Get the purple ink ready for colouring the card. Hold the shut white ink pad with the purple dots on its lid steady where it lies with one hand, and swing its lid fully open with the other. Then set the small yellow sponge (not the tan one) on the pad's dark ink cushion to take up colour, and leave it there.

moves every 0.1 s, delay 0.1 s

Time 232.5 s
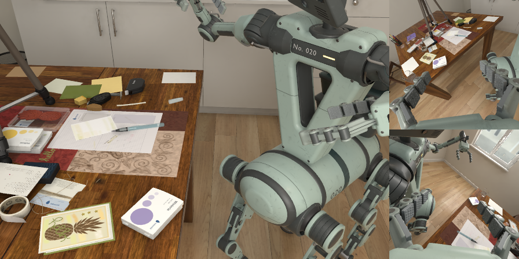C534 R505577515539538416415479451116e513621608 L553593390429551549561509578116e657620375

hold
Re496503497
Re491508493
Re488511490
Re487511488
Re488511488
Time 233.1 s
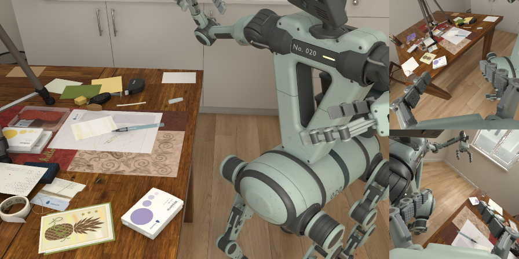C534 R505577515539538416415478451116e508625604 L553593390429551549561509578116e657620375

Re488510488
Re487510487
Re486510486
Re486509485
Re487509485
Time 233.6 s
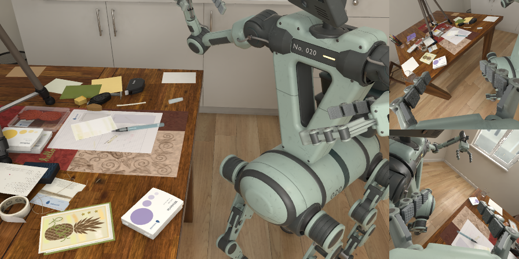C534 R505577515539538416415479451116e501631596 L553593390429551549561509578116e657620375

Re487509484
Re486509483
Re486507483
Re485507481
Re485507479
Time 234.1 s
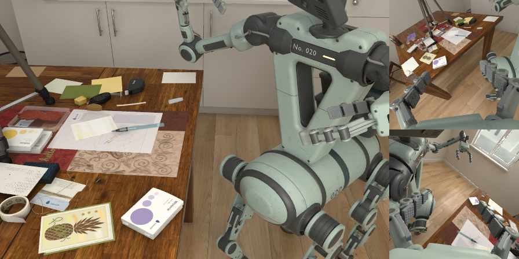C534 R505577515539538416415479451116e493635586 L553593390429551549561509578116e657620375

Re485506478
Re486505479
hold
hold
hold
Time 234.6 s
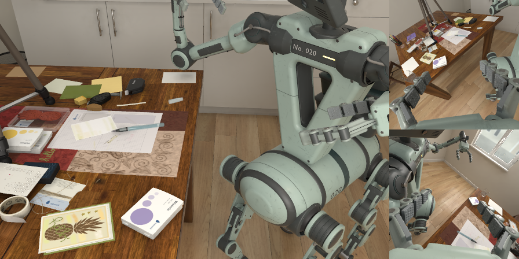C534 R505577515539538416415479451116e488637579 L553593390429551549561509578116e657620374

R495501493500500500488 L490503496499496498488
R490501485 L480505492497491495500
R485502477 L474507491496487493500
R482502471 L472509492496485493500
R480503465 L471510493497484493500
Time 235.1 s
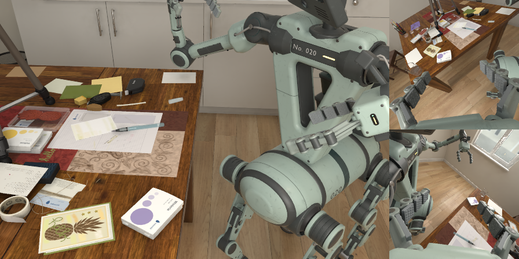C534 R499578506539539417416479450116e487635579 L542596387428560534548508588112e651615371

R479505462 L471510495497484492500
R480506461499502500500 L473510496497484492500
R481507460500505500500 L474510497497484492500
R483508459500509500500 L475511498498484491500
R484510459501512500500 L475511499499484491500
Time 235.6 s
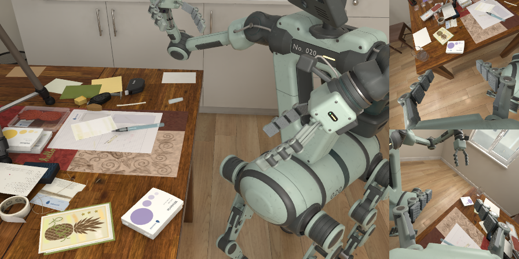C534 R488582483535540415413480455104e484627581 L527602385433573509521507598104e632612365

R486511459502514500500 L476510499500485492500
R487512458501516501500 L477510499500485492500
R490513459501516500500e495475504 L477511500500485491500
R491514461502516499500e490479495 L477511501501484491500
R492516462502517499500e486489484 L478511502501484491500
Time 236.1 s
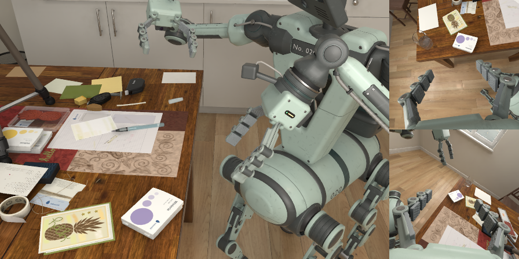C534 R482589461510545411404482480104e480614582 L514608384446584492492504600104e610608364

R495517462501516500500e482503471 L479512503501485491500e466487505
R497518463501516500500 L479512503502485492500e470483505
R498519465502516499500 L478513503503485492500e474481505
R499520466502515498500 L479513504504486492500e473481507
R500522467501516498500 L479513504504486492500e473482508
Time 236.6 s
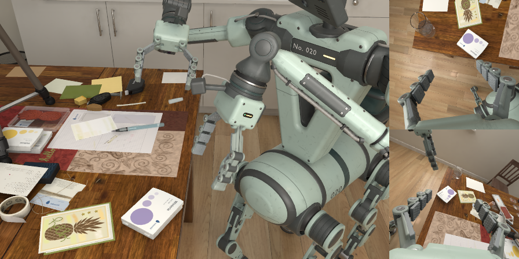C534 R479600440485549414402484508104e470618561 L502615386466593483464504593104e592599368

R502524467501516499500 L479514505504485493500
R503526468502515499500 L479514506505485493500e473483512
R503529469502515498500 L478515506506485493500e477477512
R504532471501516498500 L478515506506485494500e478482513
R505535474501515498500 L478517507506485494500e474492516
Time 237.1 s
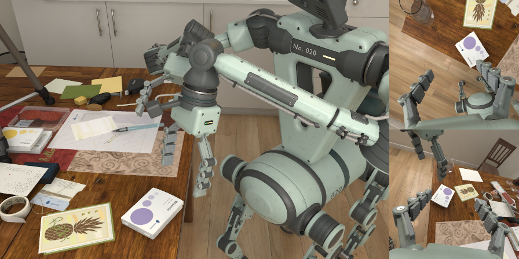C534 R481616423462553424408486536104e468628533 L490624389485598486438502579104e577589375

R505536477501514498500 L479517508506486495500
R505537481501512498500 L479520510507486495500
R505534484501509499500 L480522511507485495500
R504531489501505499500 L482524513507486496500
R503527493 L484524514506488497500
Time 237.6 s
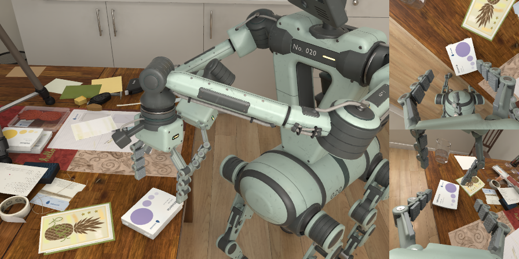C534 R483635413450556434416487553104e474638519 L478635395499600497419501558104e562592385

R502521496 L489521512504493499500
R501515498 L494515509
R501509499 L498509505
R500504500 L499505503
hold
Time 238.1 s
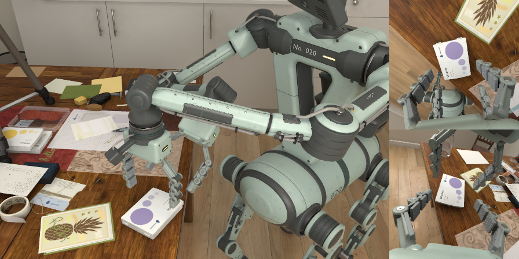C534 R483643412450556434416488553104e476641521 L475643399500600500415500553104e558596388

R500500500e498497501
hold
hold
R499508496e496493501 L502504502
R497515492e491486503 L504508503
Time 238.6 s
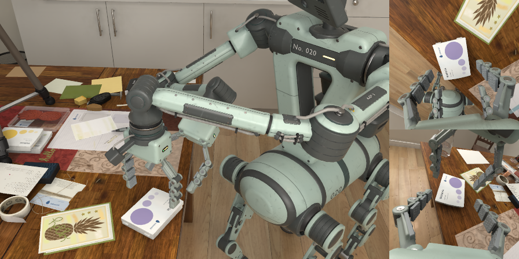C534 R483644411450556434416488553104e474639521 L475643400500600500415500553104e559596388

R496517493e490482503 L503511503
R497516495e490482503 L502512503
R498512497e492484502 L502512503
R499509498500499500481e494488502 L502511501
Re497493501 L501508501
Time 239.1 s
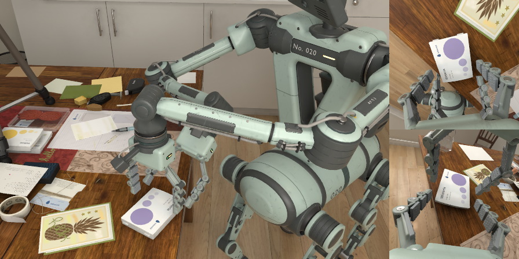C534 R482652408450555433416487553104e470631522 L477649401500600500415500553104e560600387

R500501500 L500507501
L500506501
L501504501
L501502500
R500500500
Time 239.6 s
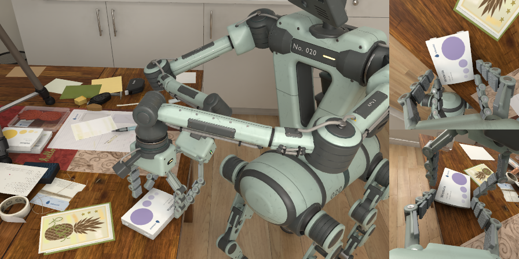C534 R482652408450555433416487552088e470630522 L477652401500600500415500553104e561601386

L500500500
R500500500500500500496 L500500500500500500476
hold
hold
hold
hold
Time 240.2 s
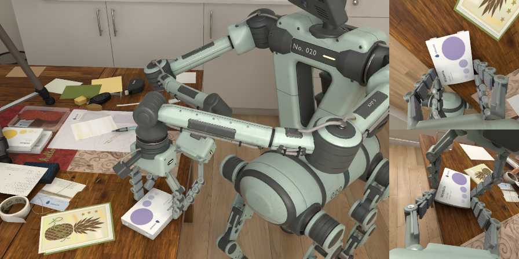C534 R482652408450555433416488552088e470630522 L477652401500600500415499553088e561601386

hold
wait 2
R499500500500501500510 L500500500500500499490
R499500500500501500505
hold
R500500500500500500500
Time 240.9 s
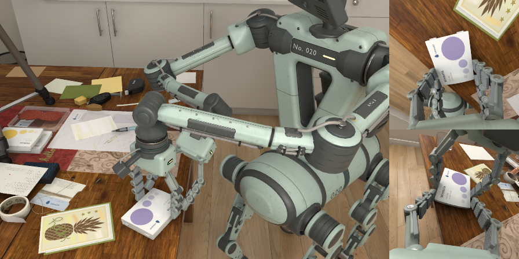C534 R481652408450555434416488553095e470630522 L477652401500600500415500553087e560601387

R500500500 L500500500
R498500501 L500499500501500499500
L500497499504500498500
R499501500 L499495499507500495500
L499493498510500493500
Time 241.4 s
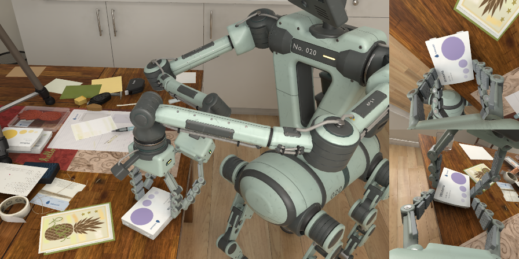C534 R481652408450555433416488553093e470630523 L477651401504600507415500553087e558600389

L498492497511500493500
R500501500498500497500 L498493497510500493500
R501503501495500491500 L499494497508500494500
R502503501494500491500 L499496499505500496500
R501501500497500496500 L500499500502500498500
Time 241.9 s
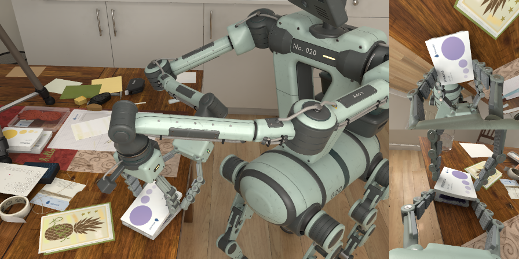C534 R481653409455556430416499554093e470632526 L476647400515596524415500553087e550597397

L500500500
hold
R500501500500500500485 L500500500500500500508
hold
R500500500
hold
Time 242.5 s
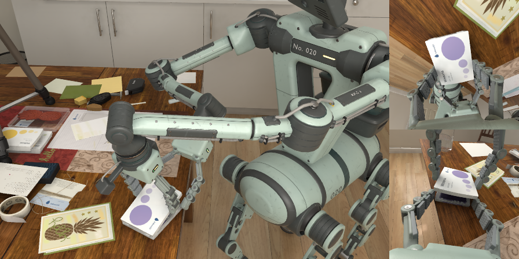C534 R481654409456556430415500553093e470632526 L476647400516596525415500553087e550597398

hold
hold
hold
hold
L500498499
L499494497498500501500
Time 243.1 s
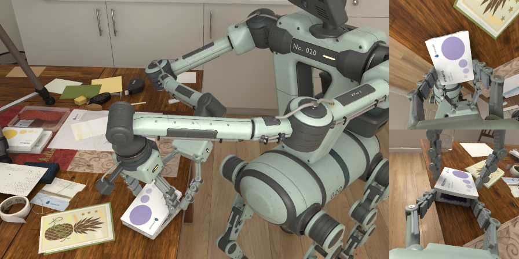C534 R482653409456556430415500553086e470632526 L476647400515596525415500553088e550597398

L497489495496500502500
L496486492495500503500
L494485490493500504500
L492485487492500504500
L491487484491500505500
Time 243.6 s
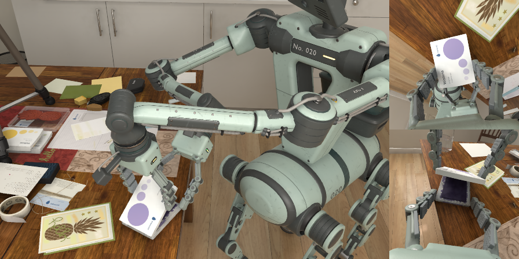C534 R481653409456556430415499553086e470632526 L474640396510598517415500553088e551592397

L489489482491500506500
L488493480491500506504
L487497479491500505500
L487502479491500505500
L487507479491500505500
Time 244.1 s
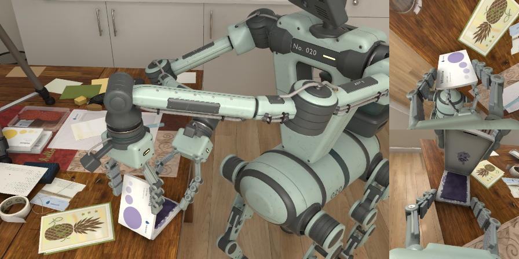C534 R481653409456556430415499553086e470632526 L467635386500600501415500553088e550588399

L488512479492500505500
L488517480493500504500
L489521482494500503500
L491522486495501503500
L493523490496501502500
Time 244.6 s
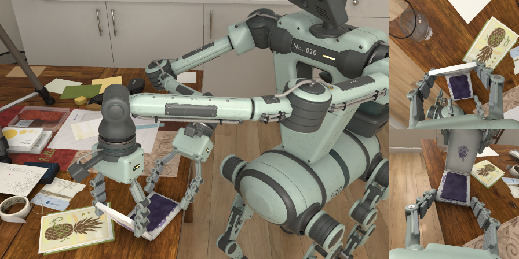C534 R482653409456556430415499553086e470632527 L461640375492599487415500553088e548590400

L495523493497500501500
L496521496498500501500
L498519499499500500500
L499516500
L500513502
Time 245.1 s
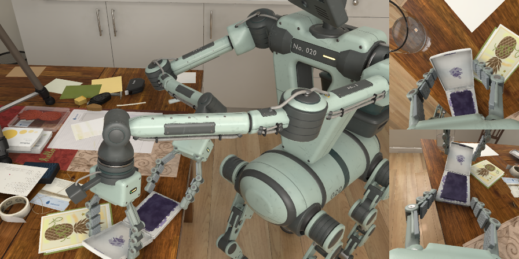C534 R482653409456556430415499553086e470632527 L458650371489598483415500553088e548595401

L500511502499501500500
L501510503
L501508503
L501506503
hold
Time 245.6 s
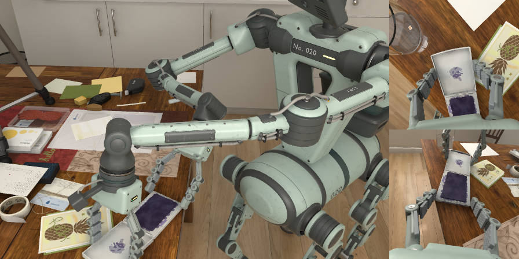C534 R482653409456556430415500553086e470632527 L458654371488598482415500553088e549597400

hold
hold
L500503502501500499510
L500503502501500499508
L500502503
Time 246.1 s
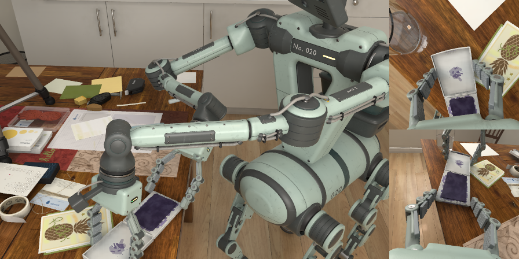C534 R482653409456556430415500553086e470632527 L458654371489598483415500553087e548597401

hold
hold
hold
L500497500
L500492500
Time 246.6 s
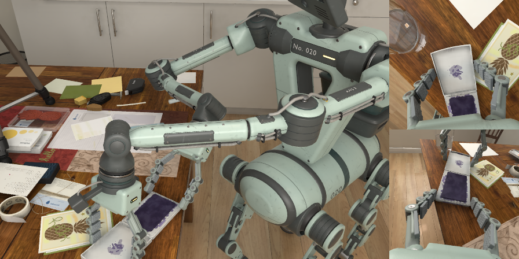C534 R481653409455556430416500554086e470632526 L458654371489598483415500553096e548596401

L500488500
L500490500
L500494500
hold
hold
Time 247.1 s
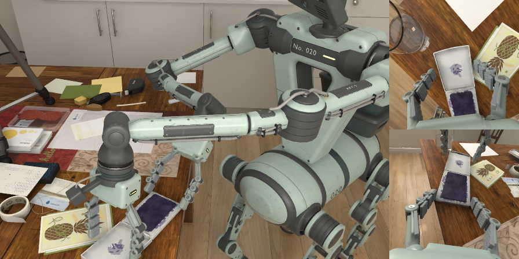C534 R481653409455556430415500553086e470632526 L458650371489598483415500553096e548594401

hold
R500500500500500500514
hold
hold
hold
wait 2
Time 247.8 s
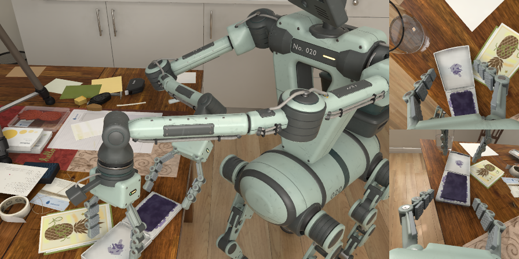C534 R481653409455556430415500553100e470632526 L458650371489598483415500553096e548594401

R501495503 L502495502
R502486507 L505486505
R499477514500502499500 L509476507498503501500
R493470523501507499500e493484506 L514469509497508502500
R487469531501512499500e493482507 L520467509496511504500
